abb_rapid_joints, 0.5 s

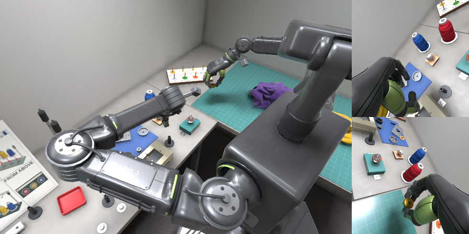R joints 109 77 -112 107 109 -52 -27, 444 -310 140, -2 -1 -100, 64 77 -2, 17, tips 15 32 123, 24 64 125, 6 64 125, -10 43 56, -22 42 51. L joints 100 33 -95 127 -120 81 -95, 419 47 172, 0 1 -100, -98 21 0, 15, tips 17 -25 106, 17 -67 107, 6 -43 73, -10 -40 65, -21 -39 59. Torso joints 363. Base. Camera -17 401 782, 49 -49 -73, -69 -72 2
T_ROB_R: MoveAbsJ [108.7,77.0,-112.2,107.5,108.5,-52.0,-26.5], vmax, fine, tool0;
T_ROB_R: g_MoveTo 17.1;
T_ROB_R: Set_thumb [15.3,32.2,123.5];
T_ROB_R: Set_index [24.0,64.1,124.7];
T_ROB_R: Set_middle [6.5,64.4,124.7];
T_ROB_R: Set_ring [-9.7,43.2,55.6];
T_ROB_R: Set_little [-22.1,42.1,51.0];
T_ROB_L: MoveAbsJ [100.4,33.1,-95.1,126.6,-119.7,81.0,-95.2], vmax, fine, tool0;
T_ROB_L: g_MoveTo 15.4;
T_ROB_L: Set_thumb [16.7,-24.9,105.7];
T_ROB_L: Set_index [17.3,-67.2,106.8];
T_ROB_L: Set_middle [6.0,-43.4,73.1];
T_ROB_L: Set_ring [-9.7,-40.2,65.3];
T_ROB_L: Set_little [-21.5,-39.3,59.1];
Set_torso [362.5];
Set_base [0.0,0.0,0.0];

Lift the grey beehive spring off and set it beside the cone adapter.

T_ROB_R: MoveAbsJ [111.3,83.0,-113.5,116.6,68.7,-57.1,40.5], vmax, fine, tool0;
T_ROB_R: g_MoveTo 2.1;
T_ROB_R: Set_thumb [16.3,45.0,119.5];
T_ROB_R: Set_index [22.8,57.7,122.7];
T_ROB_R: Set_middle [6.4,59.1,122.7];
T_ROB_R: Set_ring [-9.8,43.3,55.3];
T_ROB_R: Set_little [-21.5,41.3,51.6];
T_ROB_L: MoveAbsJ [97.9,7.7,-95.7,109.8,-121.0,86.4,-83.4], vmax, fine, tool0;
T_ROB_L: g_MoveTo 17.2;
T_ROB_L: Set_thumb [17.6,-24.1,106.7];
T_ROB_L: Set_index [17.2,-69.3,107.7];
T_ROB_L: Set_middle [6.0,-43.5,74.0];
T_ROB_L: Set_ring [-9.7,-40.3,66.2];
T_ROB_L: Set_little [-21.4,-39.5,60.1];
Set_torso [361.5];
Set_base [-0.2,0.2,0.0];
